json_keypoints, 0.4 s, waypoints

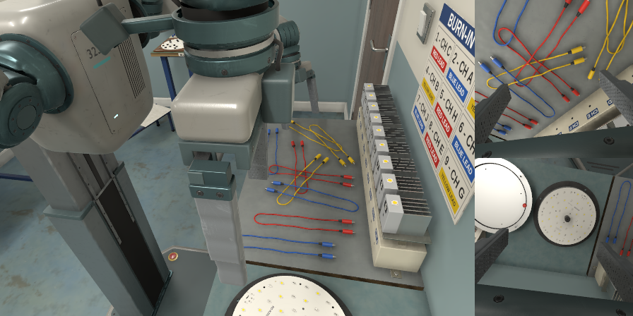R 463 -330 474, 0 0 -100, 0 100 0, 128. L 491 337 185, 22 -19 -96, 65 76 0, 128. Base. Camera 522 -538 720, -22 75 -62, 97 21 -9
{"right": {"points": [463.3, -330.2, 593.8, 463.0, -404.0, 473.8, 463.0, -256.0, 473.9]}, "left": {"points": [464.7, 359.6, 299.9, 539.2, 393.1, 184.9, 442.9, 280.6, 185.1]}, "base": [0.0, 0.0, 0.000]}

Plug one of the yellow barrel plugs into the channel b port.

{"right": {"points": [463.2, -330.0, 593.9, 462.9, -403.9, 473.8, 462.9, -255.9, 474.0]}, "left": {"points": [506.0, 369.2, 265.9, 568.5, 369.4, 153.6, 501.8, 306.3, 153.9]}, "base": [0.0, -0.1, -0.001]}
